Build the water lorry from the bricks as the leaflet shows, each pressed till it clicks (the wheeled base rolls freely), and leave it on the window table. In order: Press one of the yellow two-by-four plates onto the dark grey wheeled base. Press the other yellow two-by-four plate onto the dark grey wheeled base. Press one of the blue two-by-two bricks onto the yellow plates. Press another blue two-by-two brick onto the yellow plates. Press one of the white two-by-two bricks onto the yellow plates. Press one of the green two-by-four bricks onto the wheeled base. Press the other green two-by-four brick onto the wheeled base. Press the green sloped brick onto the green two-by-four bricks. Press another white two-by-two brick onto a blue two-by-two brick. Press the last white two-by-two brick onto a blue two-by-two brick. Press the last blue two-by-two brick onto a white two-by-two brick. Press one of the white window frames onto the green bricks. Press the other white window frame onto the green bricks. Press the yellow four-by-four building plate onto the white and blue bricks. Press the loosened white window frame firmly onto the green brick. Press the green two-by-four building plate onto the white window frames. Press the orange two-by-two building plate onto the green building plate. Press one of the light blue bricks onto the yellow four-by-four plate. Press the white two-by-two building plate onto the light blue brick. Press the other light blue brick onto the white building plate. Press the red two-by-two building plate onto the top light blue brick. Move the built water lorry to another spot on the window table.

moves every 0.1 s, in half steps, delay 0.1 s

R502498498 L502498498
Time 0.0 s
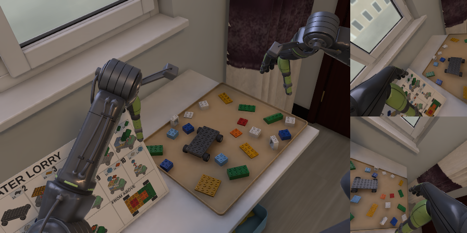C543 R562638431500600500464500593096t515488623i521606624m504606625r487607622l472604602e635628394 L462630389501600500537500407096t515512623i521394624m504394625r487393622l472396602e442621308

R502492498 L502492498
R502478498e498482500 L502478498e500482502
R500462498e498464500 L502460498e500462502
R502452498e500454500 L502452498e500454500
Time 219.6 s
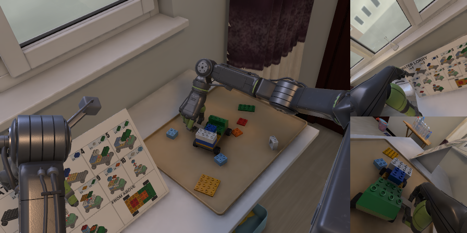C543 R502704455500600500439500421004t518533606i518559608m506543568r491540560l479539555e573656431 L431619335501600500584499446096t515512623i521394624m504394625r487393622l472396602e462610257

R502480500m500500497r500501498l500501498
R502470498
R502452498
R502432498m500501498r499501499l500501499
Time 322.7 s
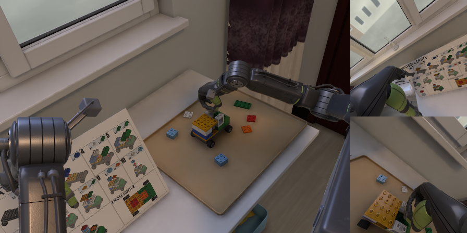C543 R515687458499600501431498573000t518540605i520551606m507544565r490542558l478541553e604665430 L431619334501600501584500446096t515512623i521394624m504394625r487393622l472396602e462611258

R504508500r499501498
R504506498
R504506498t503519488i504483488
hold
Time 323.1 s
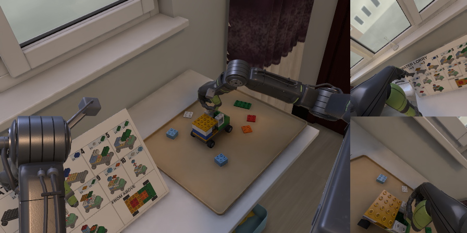C543 R515686458499600500431499573000t517540606i519550607m507545563r490543556l478542551e603665430 L431619335501600500584499446096t515512623i521394624m504394625r487393622l472396602e462611258

hold
hold
R504502498t503516490i503486490r500500501
R504500498t501506496i501497496m499499504r501498503l501498502
R502496498t500492500i498511500m500497506r500499505l501498506
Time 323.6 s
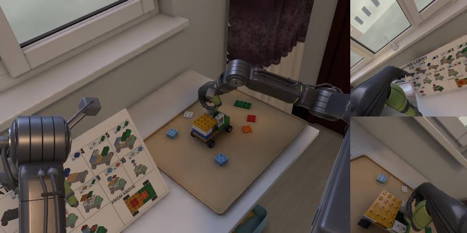C543 R515686458500600500431500573000t517541606i519550607m507545563r490543556l478542551e603665430 L431619335501600500584499446096t515512623i521394624m504394625r487393622l472396602e462611258

R502494498t500487502i498516501m500499506r500498506l501498507
R502488500t500488502m500500504
R502484500t500491502m500500502r500500502l500500503
R502482498t500497499m499500505r500500502
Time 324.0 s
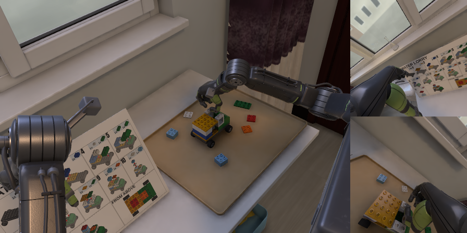C543 R515685458500600500431500573008t517531607i518564607m507543569r490541562l479539558e603665430 L431619335501600500584499446096t515512623i521394624m504394625r487393622l472396602e462611257

R502482498r500500502
Rt500500499r500500502
Rr500500502
hold
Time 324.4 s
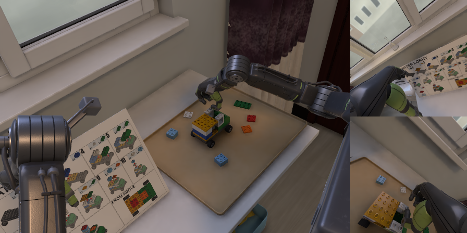C543 R515682458500600500431500573012t518528606i518567608m506543574r490541565l478540559e602664431 L431619335501600500584499446096t515512623i521394624m504394625r487393622l472396602e462610257

hold
R513496509500498500500t498489501i498512499
R526500519500496500500t498486503i498513502
R544512533500492502500
R561524546500486500500e573476504
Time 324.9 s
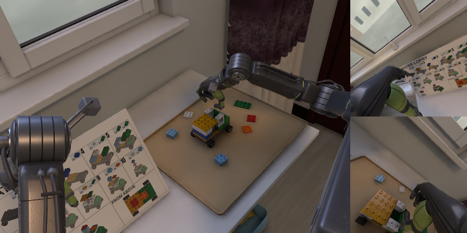C543 R518683460500600500430500572025t516520607i516575608m506543574r490541566l478540559e605663431 L431619335501600500584499446096t515512623i521394624m504394625r487393622l472396602e462610257

R570528553500480500500
R572532554500478500500
R572534554500478500500
R570534555500478502500
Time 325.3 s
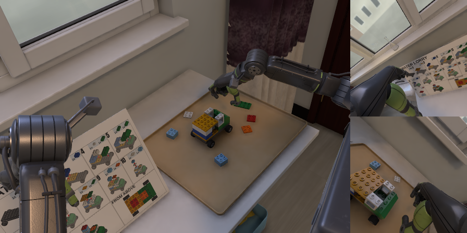C543 R532689472500600500421500561033t516514609i516580610m506543574r490541566l478540559e621657432 L431619335501600500584499446096t515512623i521394624m504394625r487393622l472396602e462611257

R568536553500480502500
R561536546500482500500
R546530533
R528522519502496500500
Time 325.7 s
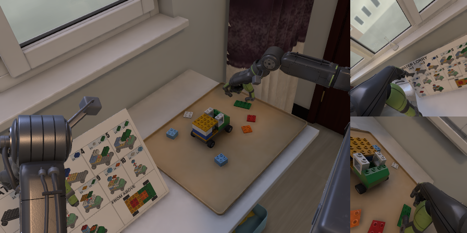C543 R547698483500600499412500548033t516514609i516580610m506543574r490541566l478540559e631652430 L431619335501600500584499446096t515512623i521394624m504394625r487393622l472396602e462611257

R513512505 L500498496
R504502500500498500500
hold
hold
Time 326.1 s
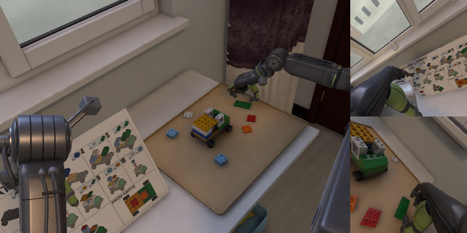C543 R550701486499600500411500546033t516514609i516580610m506543574r490541566l478540559e632653430 L431619335501600500584499446096t515512623i521394624m504394625r487393622l472396602e462611258

R500512496
R498524496
R500528496
R500524498
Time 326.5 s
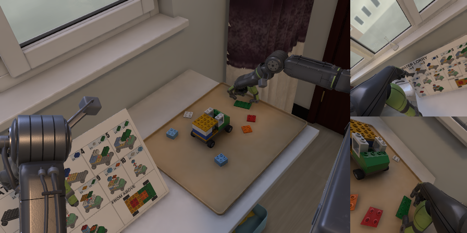C543 R550704486500600500411500546033t516514609i516580610m506543574r490541566l478540559e631654429 L431619335501600500584499446096t515512623i521394624m504394625r487393622l472396602e462611257

R500514498502500498500
hold
hold
Ri500502501
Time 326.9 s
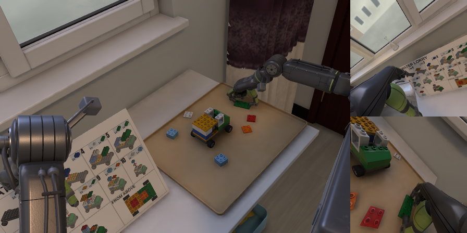C543 R550707486500600501411500546032t516514609i516579609m506543574r490541566l478540559e630656429 L431619335501600500584500446096t515512623i521394624m504394625r487393622l472396602e462611257

Ri501496499
Ri501496498
hold
Ri500499499
Rt500504500i500496499m500500499r500500499
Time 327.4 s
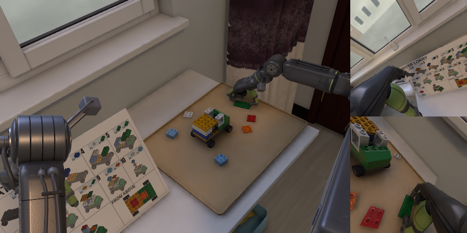C543 R550707486500600501411500546031t516514609i516576608m506543574r490541566l478540559e630656429 L431619335501600500584499446096t515512623i521394624m504394625r487393622l472396602e462611258

Rt501508499i501493498m501500497r500500497l501500498
Rt501511498i502490497
Rm500500497r500500497l501501497
R502500498m500500497r500500497
R502494498i501490497m500500497l501500498
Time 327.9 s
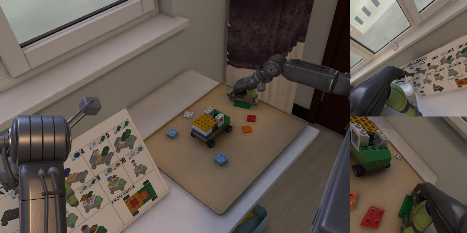C543 R550707486501600500411500546031t516514609i517576608m506543571r490541563l479540557e630656429 L431619335501600500584499446096t515512623i521394624m504394625r487393622l472396602e462611258

R502486496m500500497r500500497l500500498
R500474496
R495462491m500500497r500501497l500500498
R479448474500506502500
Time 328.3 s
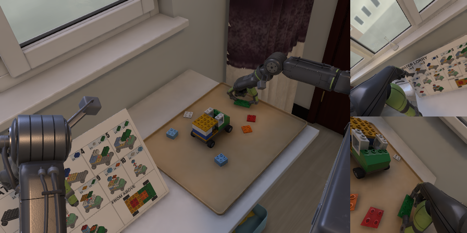C543 R550704486501600500411500546030t516514609i516576608m506543568r490540560l479540554e631654429 L431619335501600500584499446096t515512623i521394624m504394625r487393622l472396602e462611258

R461442456500512500500m500500497r500501497l500501498
R450444445500516500500
R443448438500520500500
R440454434500522500500m500501498r500501499l500501499
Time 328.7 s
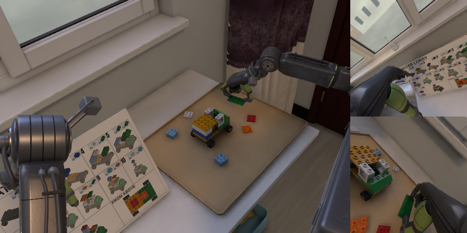C543 R541692476500600500416500555030t516515609i516576608m506543564r490541557l478541552e630652431 L431619335501600500584499446096t515512623i521394624m504394625r487393622l472396602e462611257

R440458434500522500500
R440460434500522500500
R440464434500520500500
R445474440498514500500
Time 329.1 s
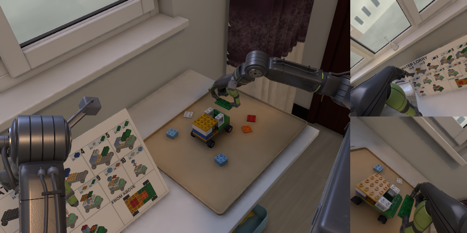C543 R527684462500600501427500568031t516515609i516576608m506544563r490542556l478542551e619657432 L431619335501600500584499446096t515512623i521394624m504394625r487393622l472396602e462611258

R454484449498510500500
R474500469
R491510487
R500508496500500500500
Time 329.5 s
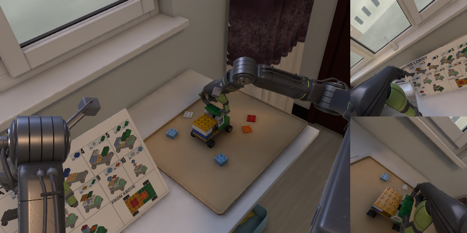C543 R519682453500600500431500573031t516515609i516576608m506544563r490542556l478542551e607662432 L431619335501600500584499446096t515512623i521394624m504394625r487393622l472396602e462610257

R502502500
hold
hold
R502500500500496498500t500512498i502489497m500501500r499501499
R500502502498494496500t500513497
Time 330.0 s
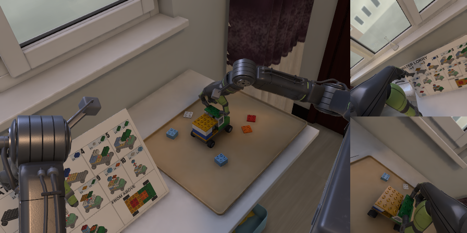C543 R519683453500600500431500573031t516515609i516576608m506544563r490542556l478542551e607662432 L431619335501600500584499446096t515512623i521394624m504394625r487393622l472396602e462611257

Ri502488496
hold
R502498500
hold
hold
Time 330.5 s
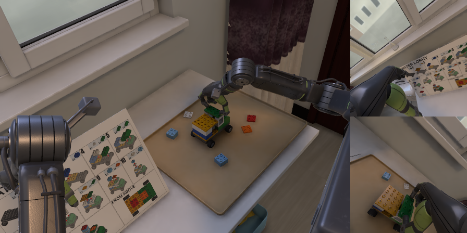C543 R519684453502600499429502571031t515515609i516576608m506545563r489543556l478542551e607662432 L431619335501600500584499446096t515512623i521394624m504394625r487393622l472396602e462611257

hold
R502498500500502502500
hold
R502500500500502502500
hold
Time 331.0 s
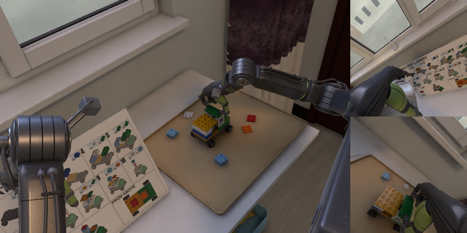C543 R519684453501600499430502572031t515515609i516576608m506545563r489543556l478542551e607662432 L431619335501600500584499446096t515512623i521394624m504394625r487393622l472396602e462611257

R502500498
hold
R500502498500498500500
hold
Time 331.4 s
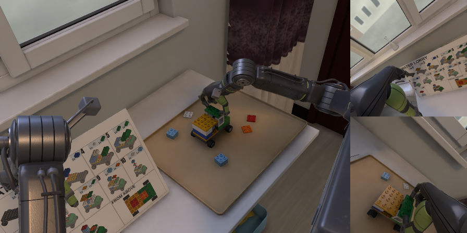C543 R519684453501600499430501572031t515515609i516576608m506545563r489543556l478542551e607662432 L431619335501600500584499446096t515512623i521394624m504394625r487393622l472396602e462611257

R502502498500502500500
R502502498500504500500
hold
R502504500500498500500
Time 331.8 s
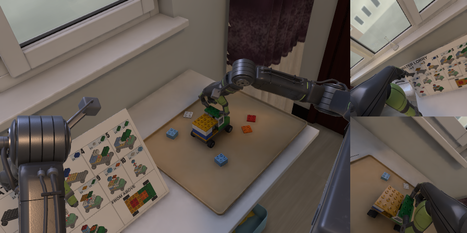C543 R519684453501600499431501572031t515515608i516576608m506545563r489543556l478542551e607663432 L431619335501600500584499446096t515512623i521394624m504394625r487393622l472396602e462611257

R502506500
hold
R502508500
hold
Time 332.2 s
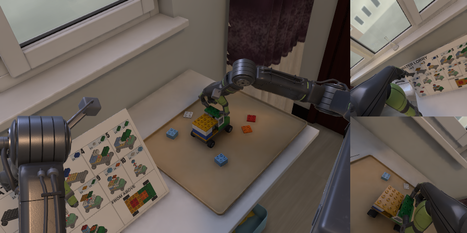C543 R519684453501600499430501572031t515515608i516576608m506545563r489543556l478542551e607663432 L431619334501600500584500446096t515512623i521394624m504394625r487393622l472396602e462611257

hold
hold
R502502500
R502496500
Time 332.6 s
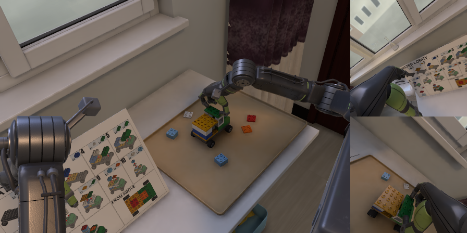C543 R519684453501600499430501572031t515515608i516576608m506545563r489543556l478542551e607663431 L431619334501600500584499446096t515512623i521394624m504394625r487393622l472396602e462611258

hold
R504496500
hold
hold
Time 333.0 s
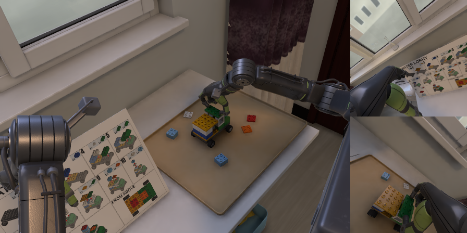C543 R519684454501600499430502572031t515515609i516576608m506545563r489543556l478542551e607662432 L431619335501600500584499446096t515512623i521394624m504394625r487393622l472396602e462611257

R500498498
R500500498
R500500498500498500500
hold
